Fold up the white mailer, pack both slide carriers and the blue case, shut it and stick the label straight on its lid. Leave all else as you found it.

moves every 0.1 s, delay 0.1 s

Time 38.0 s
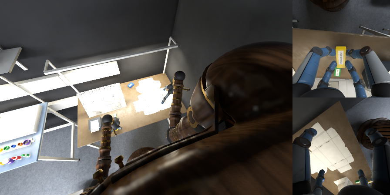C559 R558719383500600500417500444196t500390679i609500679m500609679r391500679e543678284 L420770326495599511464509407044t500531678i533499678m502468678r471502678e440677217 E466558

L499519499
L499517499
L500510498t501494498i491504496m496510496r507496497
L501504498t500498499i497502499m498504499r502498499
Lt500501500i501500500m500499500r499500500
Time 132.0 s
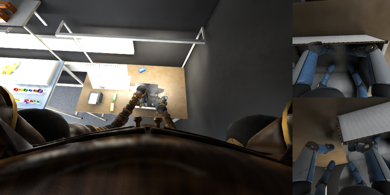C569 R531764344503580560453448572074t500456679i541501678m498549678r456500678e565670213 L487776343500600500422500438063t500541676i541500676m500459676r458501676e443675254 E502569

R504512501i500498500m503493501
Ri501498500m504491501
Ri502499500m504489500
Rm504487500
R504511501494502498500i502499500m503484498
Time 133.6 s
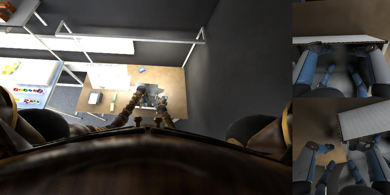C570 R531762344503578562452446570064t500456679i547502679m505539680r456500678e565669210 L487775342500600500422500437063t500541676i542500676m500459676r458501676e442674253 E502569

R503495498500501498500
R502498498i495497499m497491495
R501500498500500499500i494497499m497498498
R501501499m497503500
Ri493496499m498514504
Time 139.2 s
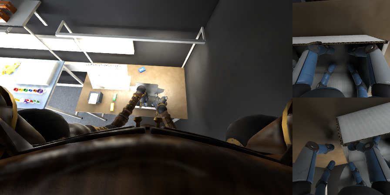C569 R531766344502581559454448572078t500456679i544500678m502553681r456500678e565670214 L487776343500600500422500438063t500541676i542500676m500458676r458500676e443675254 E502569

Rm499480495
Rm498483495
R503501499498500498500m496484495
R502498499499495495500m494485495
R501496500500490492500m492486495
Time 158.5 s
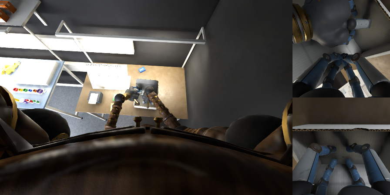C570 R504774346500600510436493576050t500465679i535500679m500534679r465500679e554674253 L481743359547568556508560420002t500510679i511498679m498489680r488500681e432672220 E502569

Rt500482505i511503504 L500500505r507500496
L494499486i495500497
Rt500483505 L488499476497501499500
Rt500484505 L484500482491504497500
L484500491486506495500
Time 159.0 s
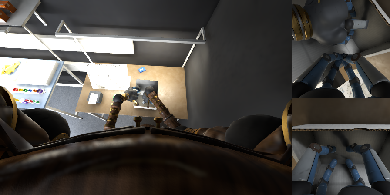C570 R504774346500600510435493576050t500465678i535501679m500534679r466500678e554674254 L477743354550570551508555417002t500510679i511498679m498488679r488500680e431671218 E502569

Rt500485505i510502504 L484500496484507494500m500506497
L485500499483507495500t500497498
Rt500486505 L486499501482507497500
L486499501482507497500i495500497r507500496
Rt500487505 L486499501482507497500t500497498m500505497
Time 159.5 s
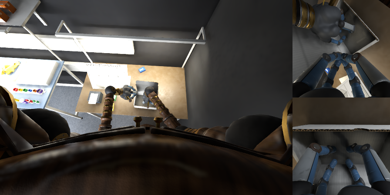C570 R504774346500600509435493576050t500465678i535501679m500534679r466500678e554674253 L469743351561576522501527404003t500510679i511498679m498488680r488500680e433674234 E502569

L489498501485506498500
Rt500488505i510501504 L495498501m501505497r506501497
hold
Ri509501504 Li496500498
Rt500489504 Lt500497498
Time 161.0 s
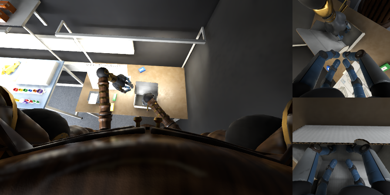C570 R504773345503594533435477572050t500464679i535500679m500534679r466500678e559675241 L462712355549587506476520405020t500520678i520499679m499480679r480501679e436675250 E502569

R501508496508500500500 L518472509508512512500i501500500m501499500
Rt500494503 L520478512509512512500i502500500m500499500r498500500
L522485512509511512500i501500500m500499500
L522489512509511511500t500502500i502501500m500498500r498499500
Rt500494503i508499503 L522492509508511512500
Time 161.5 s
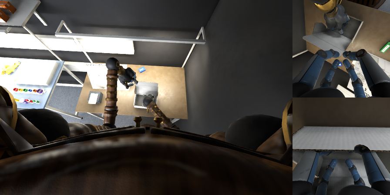C570 R504772344504593538434474571050t500465679i535501679m500534679r466500678e560675239 L471701361530595512451526417023t500521679i522499679m499478679r478500679e440674257 E502569

L521493507507511513500t500503500i502500500m500498500r498500500
L519495503505511513500t500501500i501500500r499500500
Ri508498502 L517497500504511513500t500502500i502500500m500498500r498500500
L516498498503511514500
L515499498502511514500
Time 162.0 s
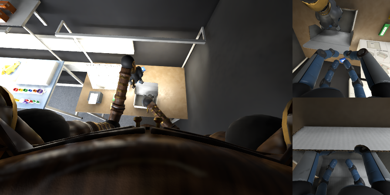C570 R504772344504593538434474571049t500466679i535501679m500534679r466500678e560675239 L481699363509598517429518432029t500524679i524500679m500476679r476500679e445673262 E502569

L509500498501507509500
Ri507497502 L503500499
Rt500494502
hold
hold
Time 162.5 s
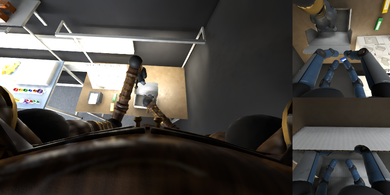C570 R504772344504592538434474571049t500465678i536501679m500534679r466500678e560675239 L483699363502598517424512437030t500525679i524500679m500476679r476500679e447673263 E502569

R500508499t500495503i507496503
hold
L499500498
Ri506496503
hold
L500500500
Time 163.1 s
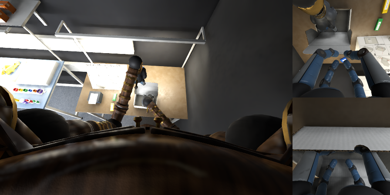C570 R504772344504592538434474571050t500465679i535501679m500534679r466500678e560675239 L483699363502598517424513436030t500525679i524500679m500475679r476500679e447673263 E502569

Ri506495503
L500503500
Ri506495502 L500509500
L501513501500500501500
L501515501
Rt500496502 L501512500
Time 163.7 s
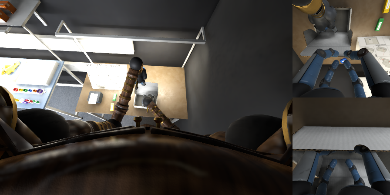C570 R503772344504592538434474571050t500465679i535500679m500534679r466500678e560675239 L483704363501599517424512436030t500525679i524500679m500475679r476500679e446673262 E502569

Ri505495502 L500506500
hold
hold
Rt500497502 Lt500496500i495500500m500505500r505500500
hold
Lt500496500i495500500r505500500
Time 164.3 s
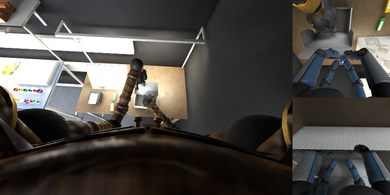C570 R503772344504592538434474571050t500465679i535500679m500534679r466500678e560675239 L483706364501599517424512436026t500523679i523500679m500477679r478500679e446673262 E502569

Lt500496500i495500500m500505500r505500500
Lt500496500i495500500m500505500r505500500
Lt500496500i495500500m500505500r506500500
Lt500496501i494500500m501506500r506500500
Rt500497502i504494501 Lt500496501i494500500m501505500r506500500
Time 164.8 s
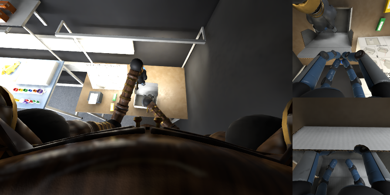C570 R503772344504592538434474571050t500465679i535501679m500534679r466500678e560675239 L483706364501599517424512436013t500517679i515500679m500484679r485500679e446673262 E502569

Lt500495500i496500499m500506500r502500499
Rt500498502 Lt500494499i499500499m500501499
Ri504495502 Lt500491495i486500492m500513492r515500492
Lt500483489i473500482m501526482r528500482
Lt500476482i463500472m501537472r538501472
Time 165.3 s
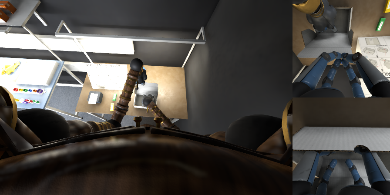C570 R503772344504592538434474571048t500467679i535499678m500534679r466500678e560675239 L483706364501599517424512436004t500512679i512500679m500488679r488500679e446673262 E502569

Li465500473m500535473r536501473
Rt500495502 L499502495t500480486i467499476m499530478r531499477
L498504487501500500500t500480486i466499475m499531477r532499476
Rt500494503i505497503 L498506480502500500500i465499474m499532476r533499475
L498509478t500479485i465499473m499532475
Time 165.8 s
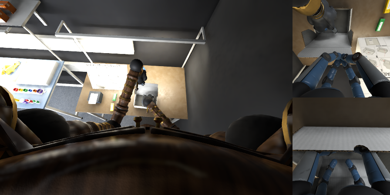C570 R503773344504592538434474571048t500467678i534498678m500534679r466500678e560675239 L483705360501598519424513437000t500509677i511501679m501491677r491501678e444674257 E502569

L497510478501500500500t500502501i497499499m499500500r501499500
L497512479t500493495i484499490m499513492r514499491
Ri506498502 L498514482502500499500t500484489i472499480m499525482r526499481
Rt500493502 L498515486507500499500t500479486i466499475m499531477r532499476
Ri506499502 L498518489511500499500t500481488i468499477m499529479r530499478
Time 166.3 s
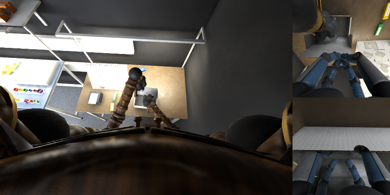C569 R503773345504592538434473571048t500467679i534499679m500534679r466500678e560675240 L482707350502597524424517438000t500509677i510501678m501491677r491501678e437675244 E502569

L499522492513499499500i469499477
L499527497512500499500t500481487i468499476m499530478r531499477
Rt500492503i507499503 L500532503507500499500i467499476m499531477r532499476
L500529508503500499500t500480486i466500475m499532476r533500475e491498494
Ri507500503 L500525507t500478485i466499474
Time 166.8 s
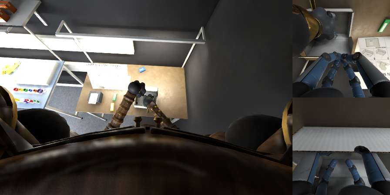C569 R504772345503592539434473570048t500467678i534499678m500534679r466500678e561675240 L482716349503591542424530442000t500510678i510501678m501492677r491501678e429673231 E502569

L500524505m499531476r533499474
L500523505
Rt500491503 L500522505t500476483
L500521505r533499476
Rt500491504i508501504 L500511503500500500500t500479485i467498475m499528478r531500477
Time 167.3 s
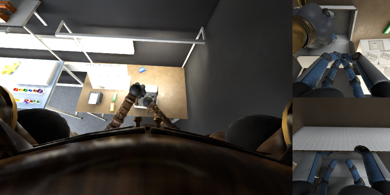C570 R503773344503592538434473570048t500467678i534499678m500534679r466500678e561675239 L482728351503591542424530442000t500510678i511502679m501492677r491500677e429673232 E502569

L499494497t500487492i479498486m499517489r519500488
Ri508502504 L499479494t500500499i497498497m499500499r501500498
L499470495t500505501i504498500m499493502r494500501
L500466500t500506501i505499500m499492502r493500501
Ri509503503 L501464507i505499500r494500501
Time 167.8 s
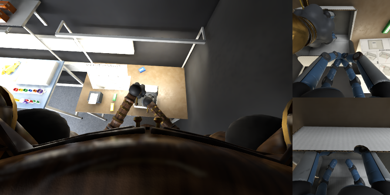C570 R503773344503592538434473570048t500467678i534499679m500534679r466500678e561675239 L482719350503590542424530442007t500514678i513501679m501488678r487500678e429673231 E502569

L502470510t500503500
Rt500490503 L501484506i503499500
Rt500490504i509503504 Li502499500m500499500
L500500500
hold
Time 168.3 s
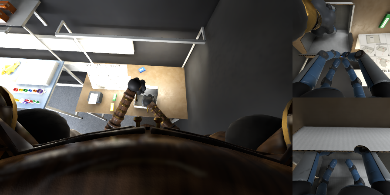C570 R503773344503592538434473571048t500467678i534499678m500534679r466500678e560675239 L482710352503591542424530442015t500518679i519500679m500483679r482500679e431674235 E502569

Rt500489504i510504504 L496493503t500505500i504500500m500494500r495500500
L488479509499499501500t500507500i505500500m500493500r493500500
R501498499500501501500 L481471514499498501500t500504500i503500499m500495500r495500500
R501479500497501501500 L476472518499497501500t500507500i507500500m500493500r492500500
R500461497496501501500i506500502 L472479521498497501500t500504500i504500500m500495500r496500500
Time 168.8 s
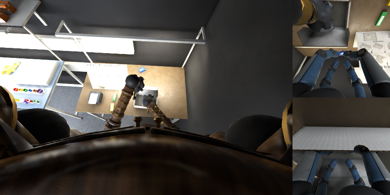C570 R504771344503593537435474571055t500459681i541503682m500534679r466500678e561675238 L476701356502591541425529440027t500524679i523500679m500477679r477500679e435675240 E502569

R498452488t500505498i495498498 L467487523499497501500t500509500i509500500m500491500r491500500
R497455477t500508497i492497497 L464493525499498501500t500503500i504500500m500496500r496500500
R497460468t500507497 L462497527499498502500t500507500i508500500m500492500r492500500
R500464466m500501500r499500500 L460500528499497502500t500504500i504500500m500496500r496500500
R506465469500498500500i499500499 L460501529499497501500t500508500i509500500m500491500r491500500
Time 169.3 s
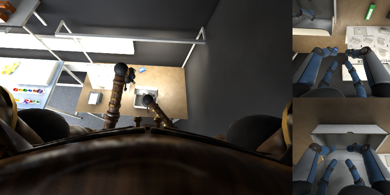C570 R503748333502594534435475572051t500464679i536500680m500534679r466500678e567673227 L457696370498592539427525436047t500533679i533500679m500467679r467500678e439675251 E502569

R515466479501495500500t500499500i501500499m500502500r498500500e518495478 L461500530499498501500t500504500i504500500m500496500r496500500
R527467493501492499500 L461500530500498502500t500508500i508500500m500492500r492500500
R535467503501490499500t500497500i503500500m500503500r497500500 L469500523500497502500t500511500i511500500m500489500r489500500
R539467507501490500500t500498500i502500500 L485500511500498501500t500515500i516500500m500484500r484500500
R539467507502489500500t500497500i503500500m500503500r497500500 L497499501t500514500i515500500m500485500r485500500
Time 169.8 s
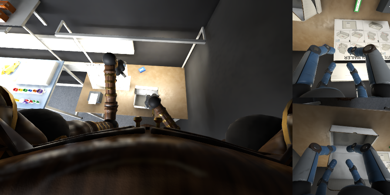C570 R515730328498593536426475562055t500462679i538500679m500537679r463500678e575670216 L437696384495593537430523433072t500546679i545500679m500455679r455500678e442673263 E502569

R539467507502489500500
R532473505501492500500t500499500
R516486502501496499500
hold
hold
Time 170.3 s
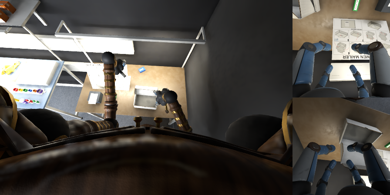C570 R529717332492593537418473551060t500460679i540500679m500539679r461500679e578669213 L437696385495593537430523433095t500558679i557500679m500443679r443500678e441673264 E502569

R499500499
B500500496
B501500484
B501500467
B502500452
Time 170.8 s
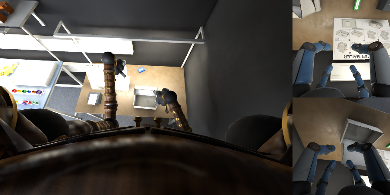C570 R529717332493593537418474551060t500460679i540500679m500539679r461500679e578669212 L437696385495593537430523433096t500558679i557500679m500443679r443500678e443673264 E502569

B502500442
B502500439
B502500443
B502500453
B501500468
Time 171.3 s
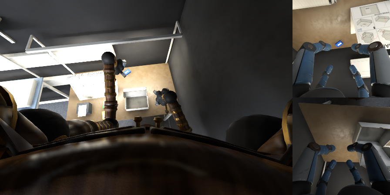C570 R529718332493593537418473551060t500460679i540500679m500539679r461500679e578669211 L437696385495593537430523433096t500558679i557500679m500443679r443500678e442673264 E502569

B500500486
hold
hold
R499501499 L499501499 B500500500
R500506499e499507501 L500506499e501506502
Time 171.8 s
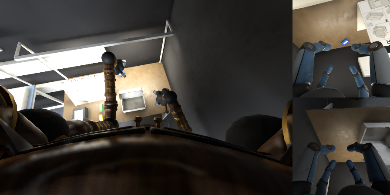C570 R529718332493593537418473551060t500460679i540500679m500539679r461500679e578669213 L437696385495593537430523433096t500558679i557500679m500443679r443500678e442673263 E502569

R501513499e499514501 L501512499e501514502
R501519499e500520501 L501518499e500519501
R500523499e500521500 L500523499e499520500
R499525499e500521500 L500525499e500521499
R500522499e500521501 L499522499e500520500
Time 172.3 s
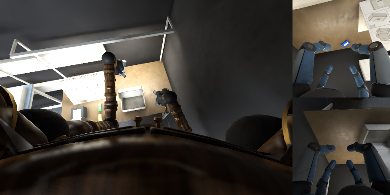C570 R529719332493593537418473551060t500460679i540500679m500539679r461500679e578670212 L437698385495593537430523433096t500558679i557500679m500443679r443500678e441674263 E502569

R500519499e500521501 L500520499e500520501
R500519499e499521501 L500519499e500520501
R500519499e499521501 L500519499e501520501
R500519499e499521501 L500519499e501520501
R500520499e500521501 L500520499e500520501
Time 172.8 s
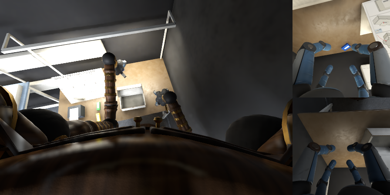C570 R529719332493593537418473551060t500460679i540500679m500539679r461500679e578670212 L437698385495593537430523433096t500558679i557500679m500443679r443500678e441674263 E502569

R500520499e500521501 L499520499e500520501
R500520499e500521501 L500520498e500520501
R500519499e499521501 L501519498e500520501
R500517499e499521501 L500517499e501520502
R500512499e499520502 L500512499e502519504
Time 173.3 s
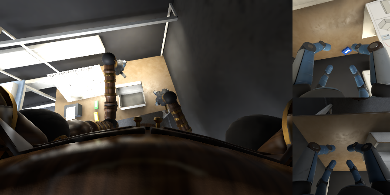C570 R529719332493593537418473551060t500460679i540500679m500539679r461500679e578670212 L437698385495593537430523433096t500558679i557500679m500443679r443500678e441674263 E502569

R500506499e499512502 Le501511504
hold
hold
L500501499
hold
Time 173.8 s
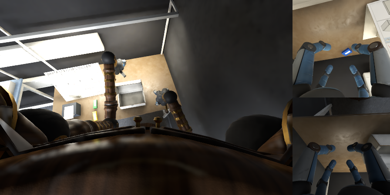C570 R529717332493593537418473551060t500460679i540500679m500539679r461500679e578669213 L437696385495593537430523433096t500558679i557500679m500443679r443500678e441673263 E502569

L500501500
L497513508497500500500
L494529519492500499500
L492537527490499498500
L491537530491499498500
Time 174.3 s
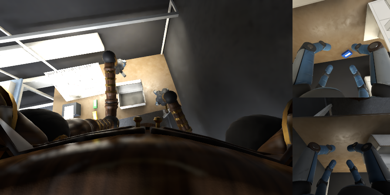C570 R529717332493592537418473551060t500460679i540500679m500539679r461500679e578669213 L435705390496595530430518431096t500558679i557500679m500443679r443500678e443671274 E502569

L489532532493499498500
L487526535494499499500
L486520539495499499500
L485516542496499499500
L484514543497499500500
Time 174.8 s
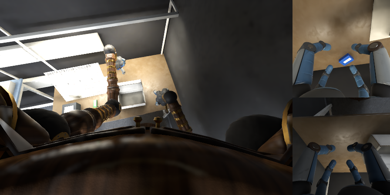C570 R529717332493593537418473551060t500460679i540500679m500539679r461500679e578669212 L428721409499599516432511428096t500558679i557500679m500443679r443500678e445661298 E502569

L484512542497499500500
L489507527
L496501510
R500499498
hold
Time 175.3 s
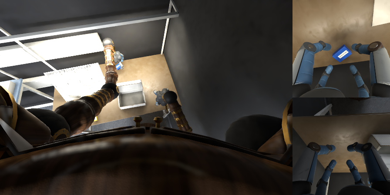C570 R529717331493593537418473551060t500460679i540500679m500539679r461500679e578669211 L423726423499599511432508427096t500558679i557500679m500443679r443500678e442652312 E502569

hold
hold
hold
L500499501
hold
